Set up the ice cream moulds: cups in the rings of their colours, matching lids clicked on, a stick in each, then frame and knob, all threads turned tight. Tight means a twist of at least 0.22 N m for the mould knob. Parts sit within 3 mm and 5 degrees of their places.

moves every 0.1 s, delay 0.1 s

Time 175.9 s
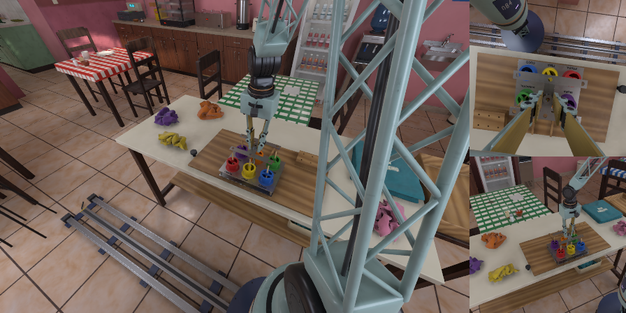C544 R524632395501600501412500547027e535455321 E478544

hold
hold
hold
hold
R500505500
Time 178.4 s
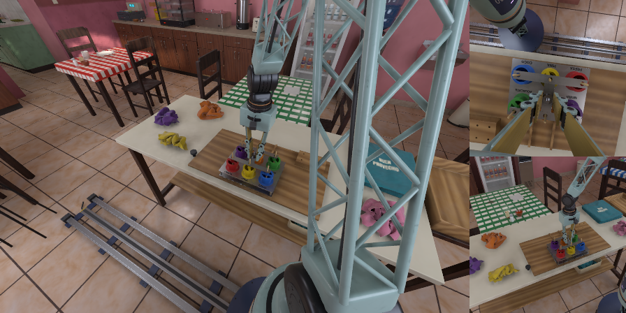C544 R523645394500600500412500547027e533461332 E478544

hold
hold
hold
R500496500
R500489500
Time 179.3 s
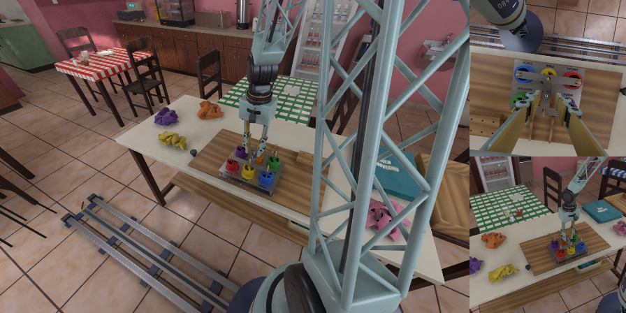C544 R522635395500600500412500547042e533457324 E478544

R455503519499490500500
R451509519499490500500
R450510520500490501500
R450511520500490502500
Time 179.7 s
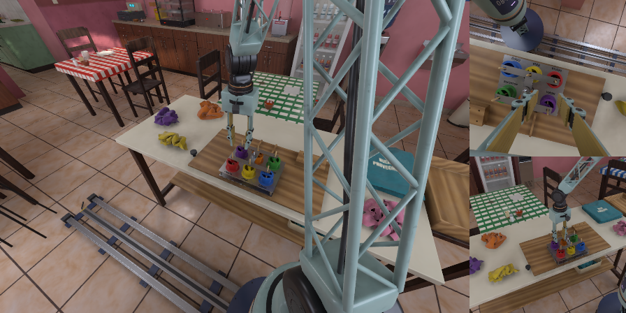C544 R501633403502600500406502533054e521461330 E478544

R450511521501490502500
R450511521501490502500
R450511520501491502500
R449511520501491502500
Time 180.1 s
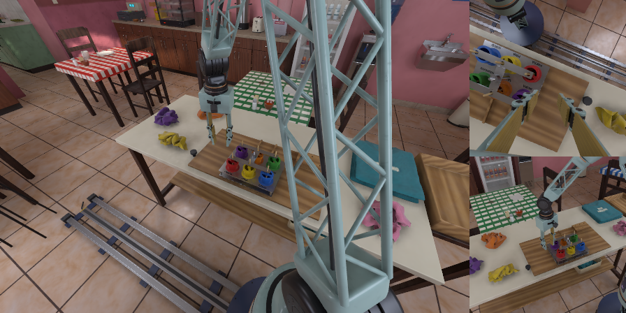C544 R479638412502600499402502518054e508469339 E478544

R449511520501490502500
R450511521501490502500
R452515519501490502500
R456520517501491503500
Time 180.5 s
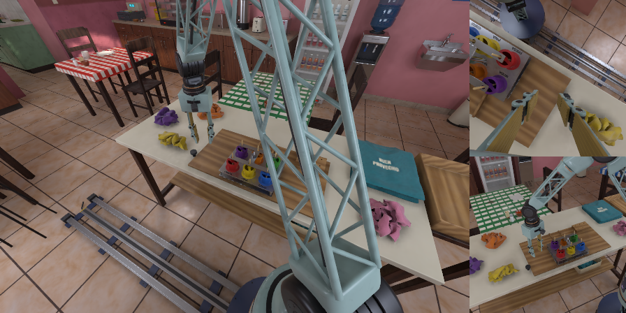C545 R457642421502600499400502504054e495478347 E478544

R467527513501493503500
R482534508
R493533504
R498523501
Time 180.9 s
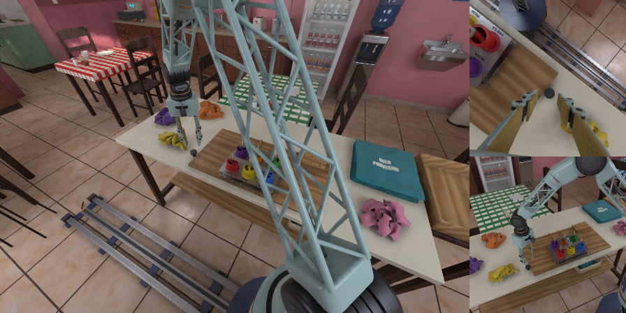C544 R446655426502600499400502496054e487488355 E478544

R500512500
R500505500
hold
hold
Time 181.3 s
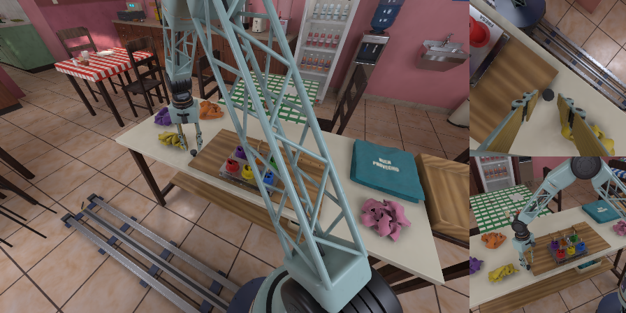C545 R445659426500600500400500496054e486489356 E478544

hold
hold
R500504500
R500509500
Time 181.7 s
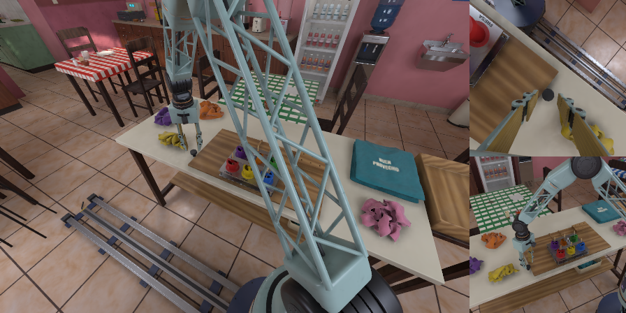C544 R445660426500600500400500496054e486489356 E478544

R499515500
R499516499
R500514500
R500509500
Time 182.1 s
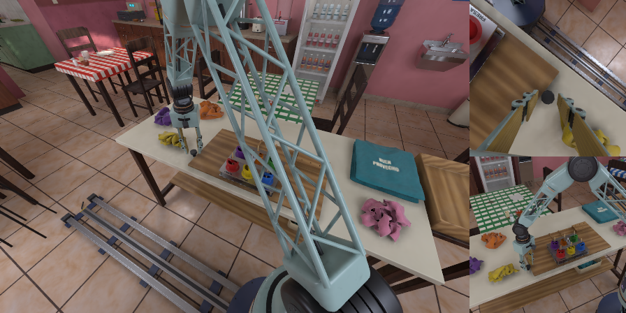C544 R445666426500600500400500496054e485493359 E478544

hold
hold
R500499500501500500460
R500500500500500500460
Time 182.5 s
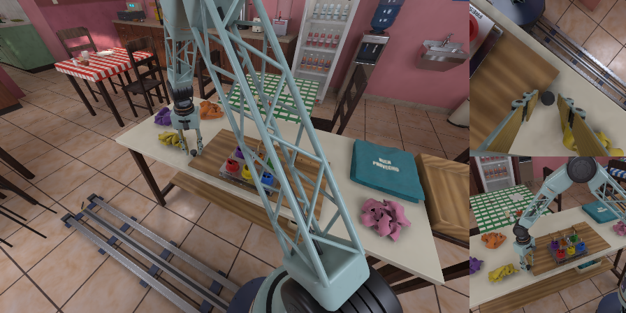C545 R445667426500600500400500496054e484493359 E478544

R500500500500500500460
hold
R500500500500500500460
R500500500500500500490
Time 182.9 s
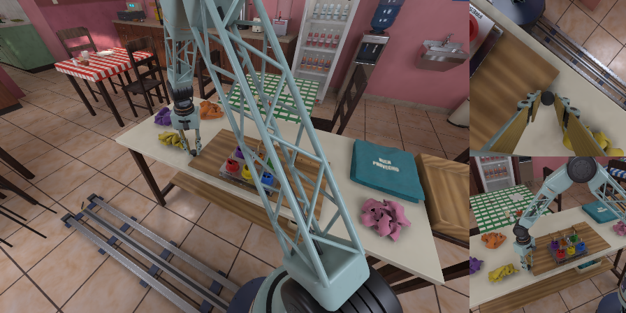C544 R445667426500600500400500496036e484493360 E478544

R500499500500500500490
R500493500500500500490
R502485499
R510474496
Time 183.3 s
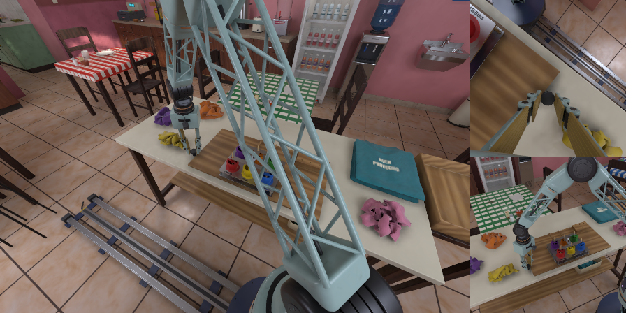C545 R445665426500600500400500496036e485493359 E478544

R519467492
R528466489500499500500
R532472487499496499500
R528481489498490499500
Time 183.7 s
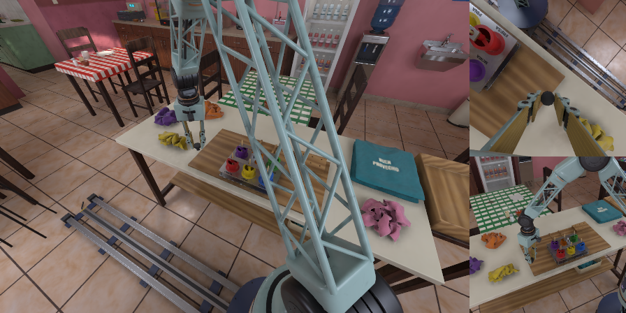C544 R455652422499600502400499494036e493482351 E478544

R522487491498485498500
R520490492499483498500
R522489491499482498500
R526488490499482499500
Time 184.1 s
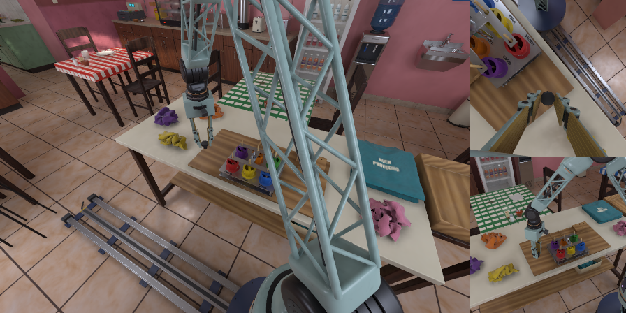C544 R466645417500600501405500468036e502474344 E478544

R529488489499483499500
R533487486499483499500
R536486485499483499500
R538485485499482499500
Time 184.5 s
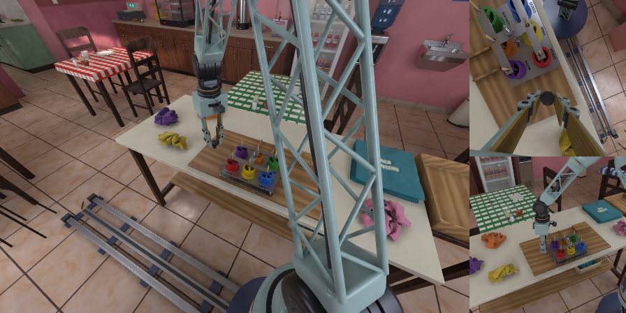C545 R479640412499600501415500447036e509469339 E478544

R539485485499482499500
R537487485499483498500
R534488486499483498500
R530489488499483498500
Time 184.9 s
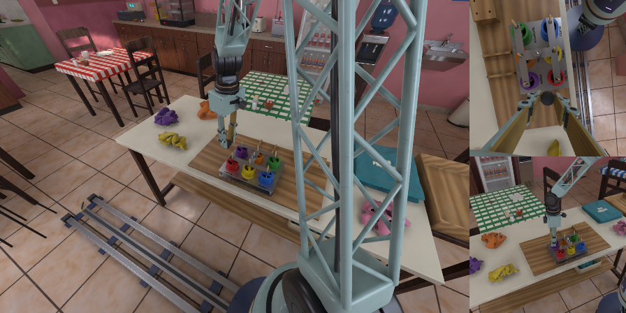C544 R497633405498600501436500423036e522460329 E478544

R527491489499483498500
R524493490499482498500
R522493491499483498500
R523492491499485498500
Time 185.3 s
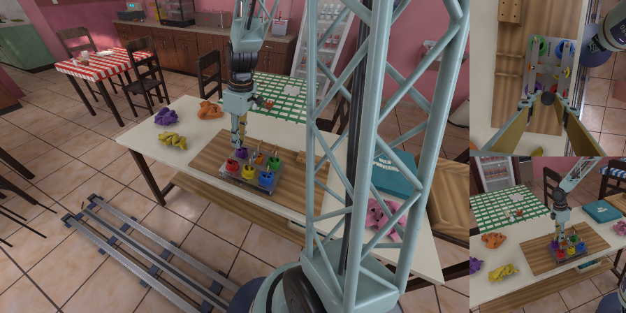C545 R508629400499600501459500409036e528457323 E478544

R525492489499488499500
R529493489500493499500
R530494489
R522499491
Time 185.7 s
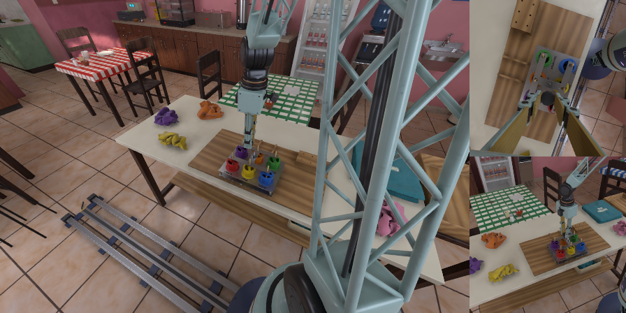C544 R520626395499600501470501405036e534453317 E478544

R511503495
R503503498
hold
hold
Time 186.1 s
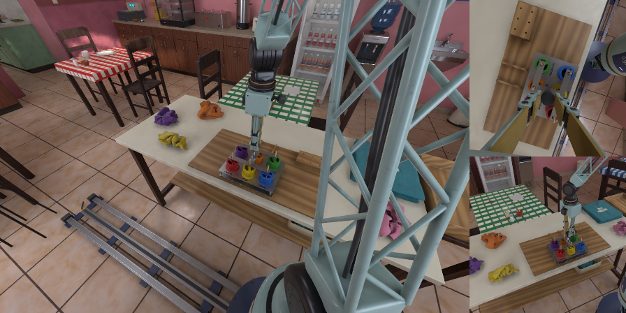C545 R523627394500600500470500405036e535453317 E478544

hold
hold
R501505500
R501509501
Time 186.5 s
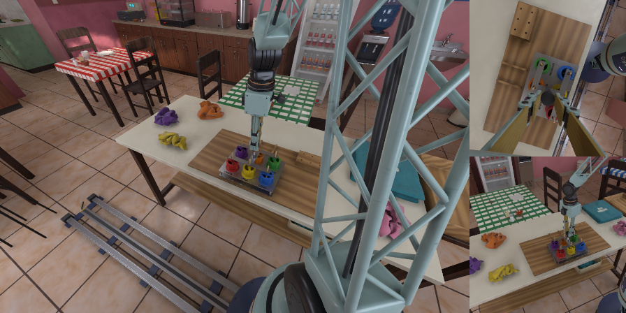C544 R523627394500600500470500405036e535454318 E478544

R501512501
R501512500
R500512500
R500508500
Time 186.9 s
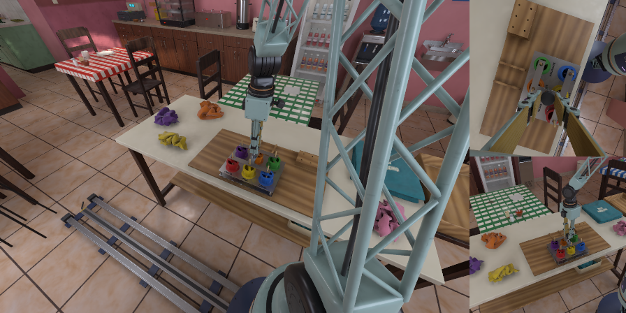C545 R523633394500600500470500405036e535456322 E478544

R500504500500500500500
hold
hold
R501502500500517500500
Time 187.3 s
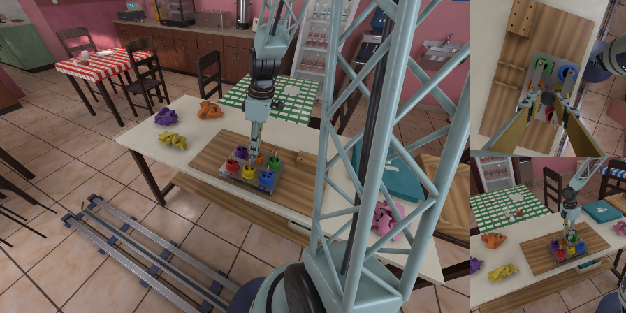C544 R523633394500600500470500405036e535456322 E478544

R501502500500535500500
R501502500500540500500
R501502500500539500500
R501502501500540500500
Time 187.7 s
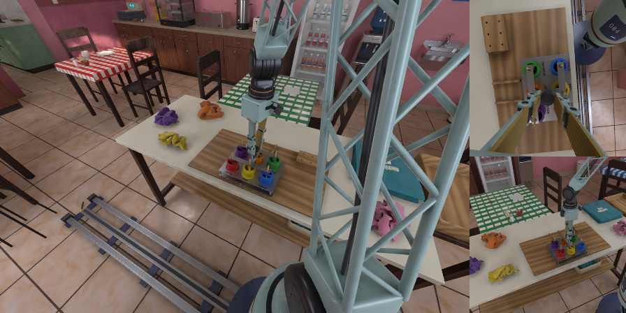C544 R523633394500600500424500435036e535456322 E478544

R501502501500540500500
R501502501500540500500
R501502501500540500500
R501502501500540500500
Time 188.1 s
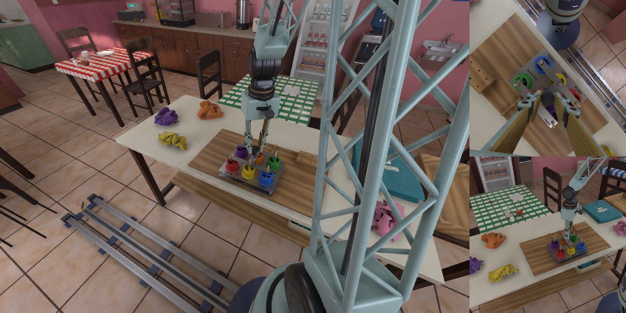C544 R523633394500600500400500492036e535456322 E478544

R501502501500540500500
R501502501500540500500
R501502501500539500500
R501502501500539500500
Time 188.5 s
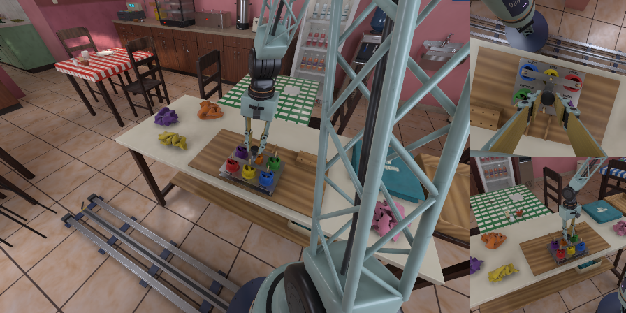C544 R523633394500600500410500544036e535456322 E478544

R501502501500540500500
R502502501500540500500
R502502500500540500500
R502502500500540499500
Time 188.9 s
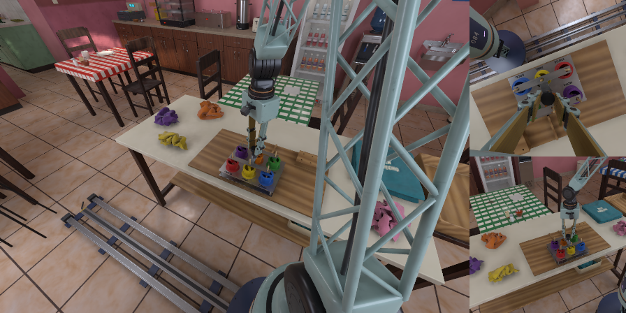C544 R523633394499600500459500591036e535456322 E478544

R501502500500540499500
R502502500500540500500
R502502500500540500500
R502502500500540500500
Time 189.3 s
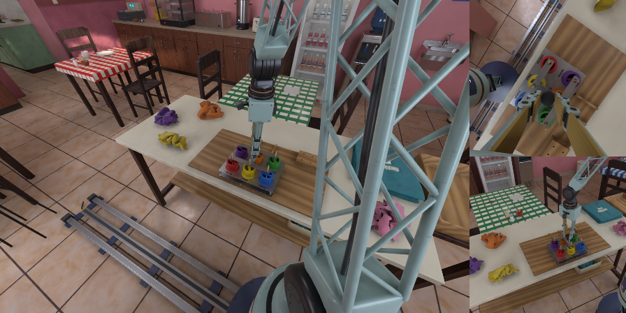C544 R523633394499600500511500599036e535456322 E478544

R502502500499540499500
R502502500499540499500
R501502500499540500500
R502502500500539500500
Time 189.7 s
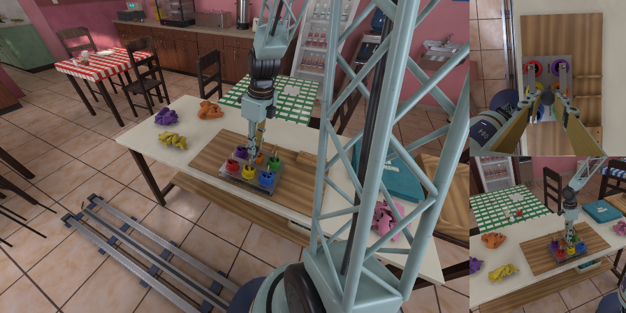C544 R523633394500600500572500569036e534456322 E478544

R502502500500537500500
R502502500500523500500
hold
hold
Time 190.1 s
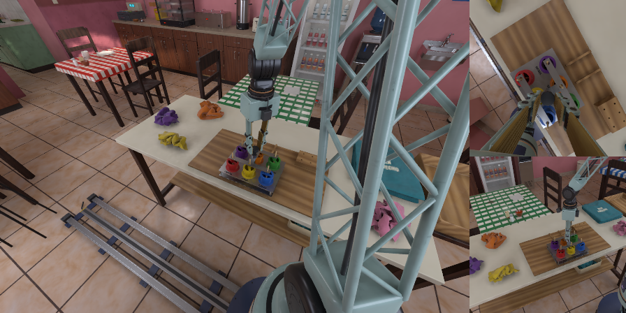C544 R523633394500600500592500540036e535456322 E478544

R501502500500501500510
hold
hold
hold
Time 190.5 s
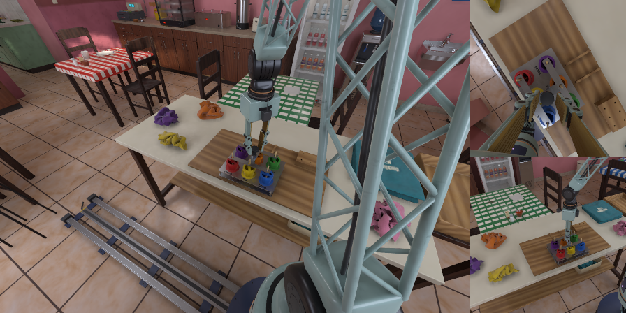C545 R523634394500600500592500539046e535456323 E478544

R500499500500497500500
R500499500500483500500
R500500500500468500500
R500500500500461500500
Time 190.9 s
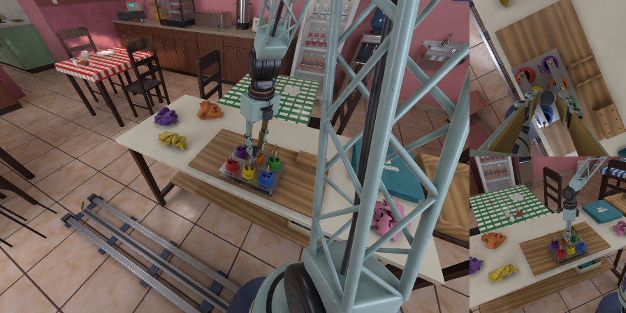C544 R523634394500600500583500556046e535456323 E478544

R500500500500461500500
R500500500500461500500
R500500500500461500500
R500500500500462500500
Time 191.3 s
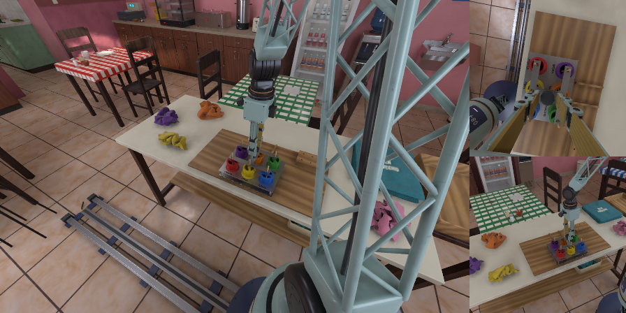C544 R523634394500600500536500593046e535456323 E478544

R500500500500461500500
R500500500500461500500
R500500500500462500500
R500500500500461500500
